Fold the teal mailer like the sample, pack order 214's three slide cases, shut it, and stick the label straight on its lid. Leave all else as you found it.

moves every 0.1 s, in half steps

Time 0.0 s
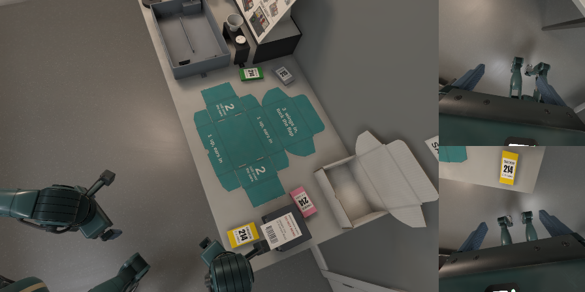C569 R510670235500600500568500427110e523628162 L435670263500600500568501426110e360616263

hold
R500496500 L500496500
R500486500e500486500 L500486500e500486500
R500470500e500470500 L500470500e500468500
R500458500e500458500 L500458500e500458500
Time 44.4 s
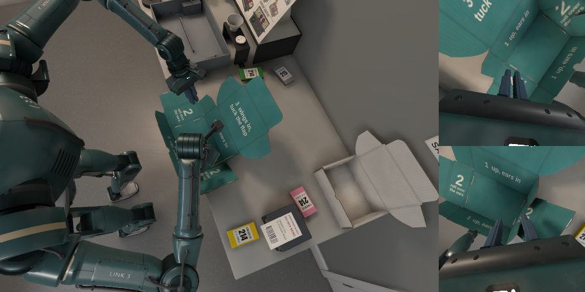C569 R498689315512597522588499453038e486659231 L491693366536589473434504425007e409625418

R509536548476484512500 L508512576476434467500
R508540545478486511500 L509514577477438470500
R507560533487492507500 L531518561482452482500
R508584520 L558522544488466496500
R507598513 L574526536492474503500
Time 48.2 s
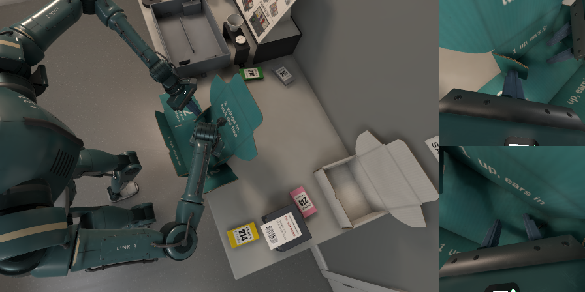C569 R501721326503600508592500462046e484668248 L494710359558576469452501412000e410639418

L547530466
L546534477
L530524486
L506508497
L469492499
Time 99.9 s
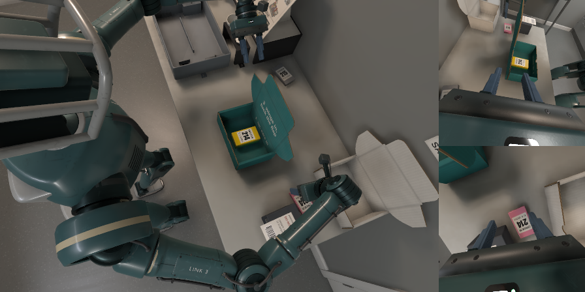C569 R581699289494598520597501526069e526656230 L540665388527557423406500467043e451641423

R545544487499456497500
R524534488498476499500
hold
R502500501
hold
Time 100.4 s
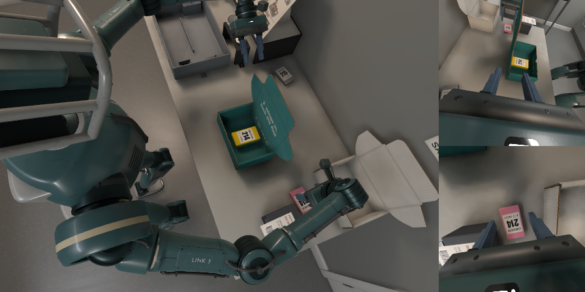C569 R587704287490598518589500545069e528655238 L540665388527557423406500467043e451641423

hold
R500538491
R502574483
R501580485
R501558494
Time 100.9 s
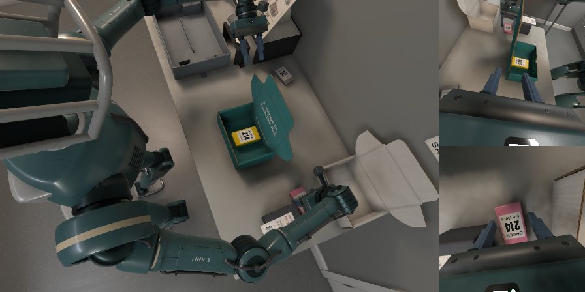C569 R587718285490598518589501545069e527659238 L540665388527557423406500467043e451641423

R499532497
R500510500
hold
R500500500500500500492
hold
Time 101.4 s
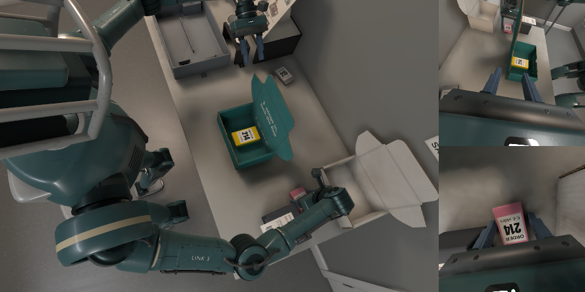C569 R587720285490598518589500545068e526661239 L540665388527557423406500467043e451641423

hold
R500500500500500500492
hold
R500500500500500500492
hold
hold
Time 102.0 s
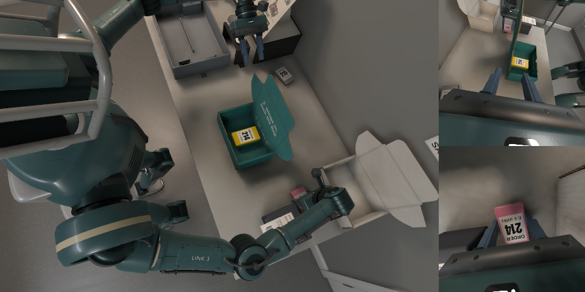C569 R587720285490598518589500545055e526661239 L540665388527557423406500467043e451641423

R499492502
R495456513
R494424524e508468493
R495440518
hold
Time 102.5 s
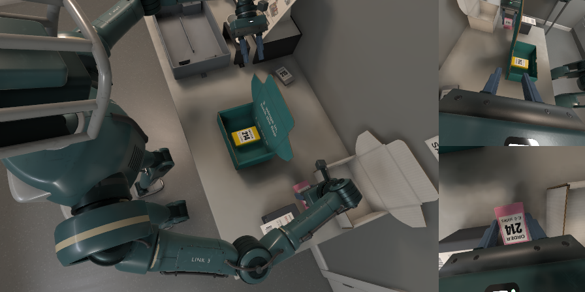C569 R586709288491598518589500545055e527657238 L540665388527557423406500467043e451641423

hold
hold
R487454520501514498500
R473416534501532498500
R459428519500548500500
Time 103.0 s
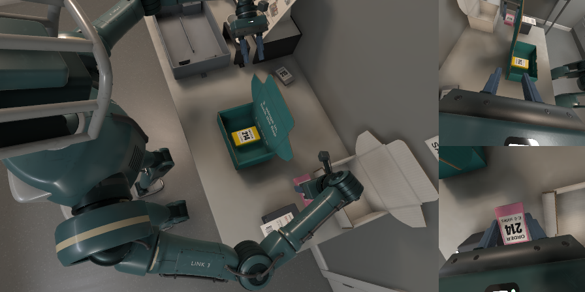C569 R582698292495598520595499531055e527655235 L540665388527557423406500467043e451641423

R446472495501558503500
R440494485502562501500
R438498481502564501500
R438498481502564501500e473508439
R439498486502566501500
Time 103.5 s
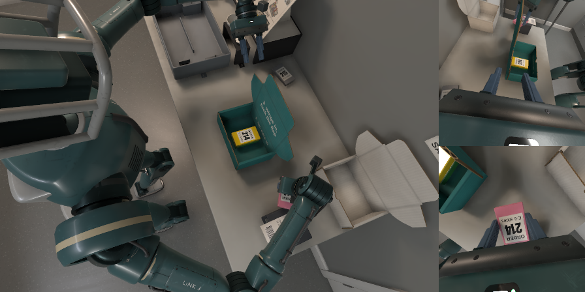C569 R566696288506598520596499473055e521659218 L540665388527557422406500467043e451641423

R447500515501570503500
R454502546501574503500
R458504564499576502500
R459504566500574500500
R460502581502564501500
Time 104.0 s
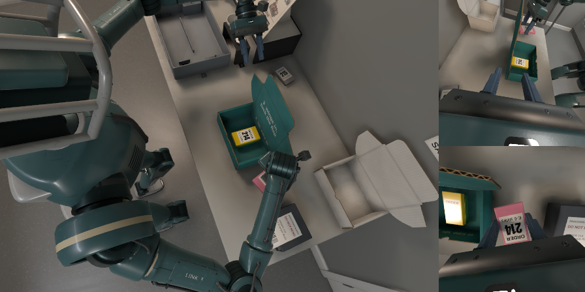C569 R554697301517598512559500419055e522663223 L540665388527557423406500467043e451641423

R461502597502552501500
R459504616500540500500
R458506627500530500500
R460514633500518500500e499500626
R466528625
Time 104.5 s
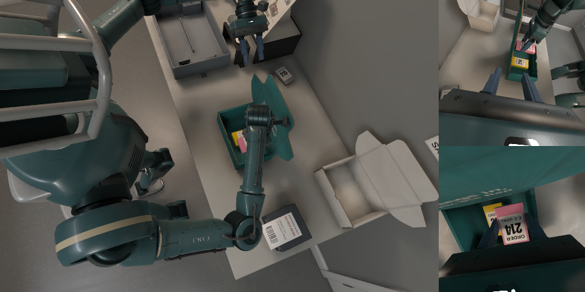C569 R543699333519598506534499406055e524666254 L540665388527557423406500467043e451641423

R476546589503502499500
R488560548
R497560514
R501548503500500500517
R500526500
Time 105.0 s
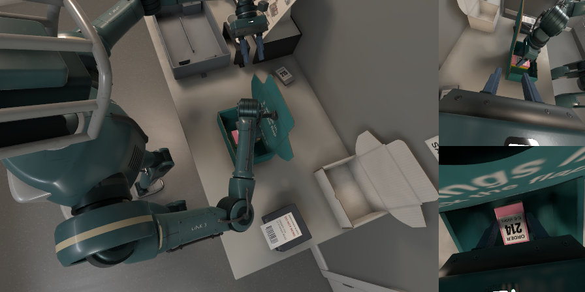C569 R541712342520598507533500406064e520671265 L540665388527557423406500467043e451641423

hold
hold
R501494498 L501502498500500500506
R500462496 L503510490499500502500
R501430485 L504520479500500504500
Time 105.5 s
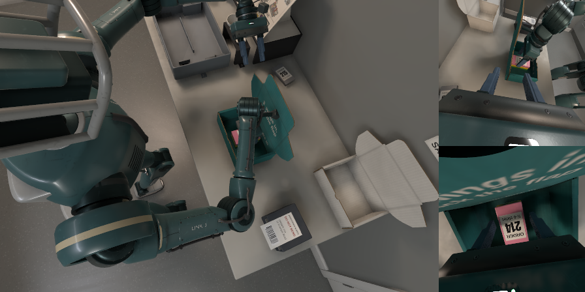C569 R541707342520598507533500406072e521670265 L541666387527557422406499467049e451642423

R511426454 L508520472
R522440419501496498496e522478423 L510516469
R528462404509482487500 L510512467
R526474407518464474496 L510512467500500500497
R525480409521456468500 L511512470
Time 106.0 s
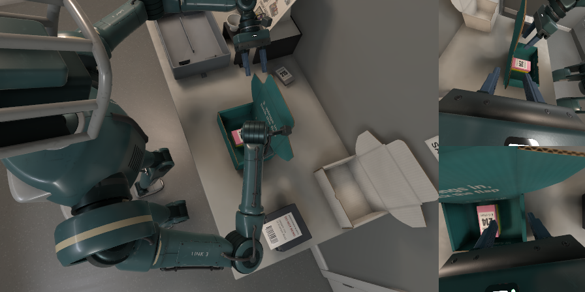C569 R546695320530593520549503413064e524667242 L543670379526558422406498467046e453644422

R523478413522454466496 L510514469e507500495
R521478412522452466500 L510516469500500500494
R522476415522452466492 L511516470
R537468434520448474500 L511518470500500500495
R553458455520444483492 L510518472
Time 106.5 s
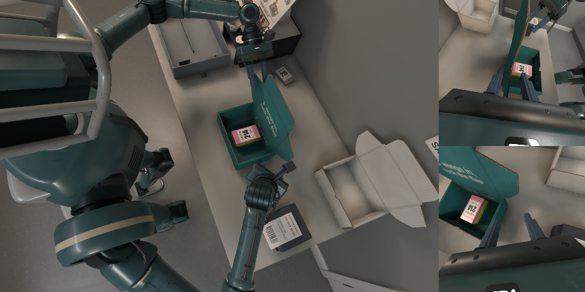C569 R553689301537578551580501440052e511662203 L546674371526557422406498467035e456645419

R561452464520442488500 L510518472500500500494
R566454473522446489492 L510518472
R590470513526456489500 L510518469500500500495
R608490552528470490500 L508518472
R573502550519484494500 L506512485
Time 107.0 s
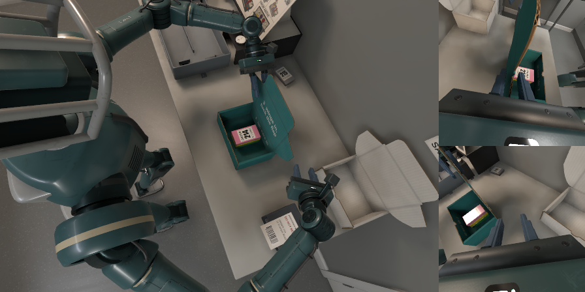C569 R577680303516558580598500481036e513662206 L549679363526557422406498467024e459648417

hold
hold
R497502501498500499497
R499504502499500502497
hold
